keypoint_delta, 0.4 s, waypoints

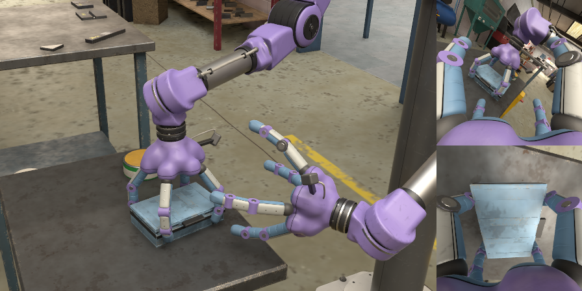R -84 658 973, 3 100 -4, -16 -3 -99, 153, tips 0 -89 179, 84 2 179, 2 83 179, -87 -2 179. L 61 533 899, -85 -5 52, 14 -98 12, 195, tips 0 110 179, 110 0 179, 0 -110 179, -110 0 179. Camera 683, 0 45 89, 100 -1 0

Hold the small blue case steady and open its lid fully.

R518502494475500488529501513t500527500i457493495m497458495r543507496 L481513513516506526496497492
